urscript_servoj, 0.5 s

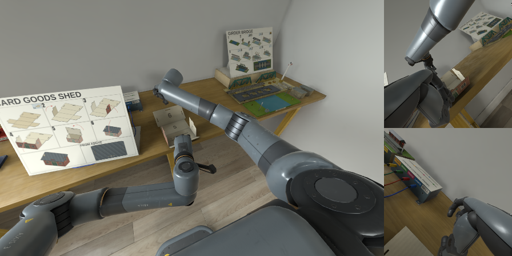R joints 60 29 -45 68 38 -55 30, 790 -95 94, 18 5 -98, 95 25 19, 28, tips 17 16 108, 27 77 109, 6 44 75, -13 40 67. L joints 50 23 -87 115 -18 -90 93, 456 -126 46, 49 -11 -86, -85 18 -50, 0, tips 24 -44 81, 24 -48 124, 6 -43 75, -13 -40 67. Torso joints 564. Base. Head -21 46. Camera 125 -29 520, 65 -25 -72, -36 -93 0
servoj([1.0482, 0.5095, -0.7789, 1.1813, 0.6631, -0.9591, 0.5234]) # right
rq_move(180) # right
set_thumb([0.017, 0.016, 0.108]) # right
set_index([0.027, 0.077, 0.109]) # right
set_middle([0.006, 0.044, 0.075]) # right
set_ring([-0.013, 0.040, 0.067]) # right
servoj([0.8787, 0.3945, -1.5221, 2.0102, -0.3226, -1.5791, 1.6213]) # left
rq_move(255) # left
set_thumb([0.024, -0.044, 0.081]) # left
set_index([0.024, -0.048, 0.124]) # left
set_middle([0.006, -0.043, 0.075]) # left
set_ring([-0.013, -0.040, 0.067]) # left
set_torso([0.564])
set_base([0.000, 0.000, 0.0000])
set_head([-0.3679, 0.8028])

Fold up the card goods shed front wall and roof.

servoj([1.0555, 0.4951, -0.7784, 1.1427, 0.6230, -0.8839, 0.5332]) # right
set_thumb([0.017, 0.015, 0.108]) # right
set_index([0.027, 0.078, 0.109]) # right
set_ring([-0.013, 0.040, 0.066]) # right
servoj([0.8924, 0.4038, -1.5097, 2.0306, -0.2738, -1.5740, 1.6087]) # left
set_thumb([0.024, -0.044, 0.080]) # left
set_index([0.023, -0.047, 0.123]) # left
set_torso([0.563])
set_head([-0.3653, 0.8022])
